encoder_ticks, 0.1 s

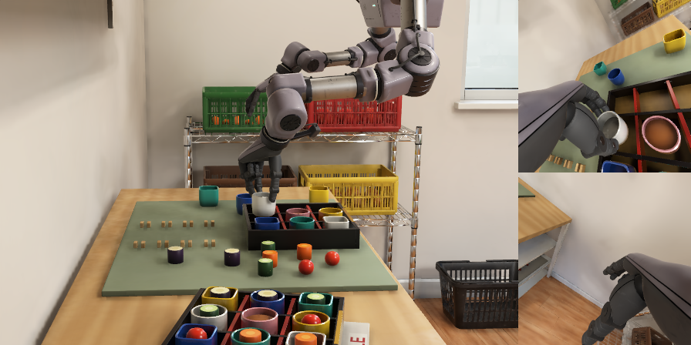R joints -35 45 130 16 -54 34, 340 -380 190, 0 0 -100, 100 0 0, 96, tips 15 -12 123, 26 105 124, 5 106 125, -16 106 122, -40 102 103. L joints 2 45 81 80 -73 -73, 413 475 109, 0 0 -100, -50 86 0, 47, tips 14 -15 124, 23 -77 126, 5 -77 125, -12 -43 56, -28 -40 51. Torso joints 732. Base. Camera 535 2062 478, -7 -98 -20, -100 7 0
1653,2564,3528,2229,1432,2439,96,15,-12,123,26,105,124,5,106,125,-16,106,122,-40,102,103,2074,2562,2971,2964,1221,1220,47,14,-15,124,23,-77,126,5,-77,125,-12,-43,56,-28,-40,51,732,0,0,2048

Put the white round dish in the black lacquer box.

1652,2564,3528,2229,1432,2439,96,15,-12,123,26,105,124,5,106,125,-16,106,122,-40,102,103,2080,2553,2955,2961,1220,1208,32,15,-27,123,23,-72,125,5,-71,124,-12,-43,56,-27,-40,51,732,0,0,2048
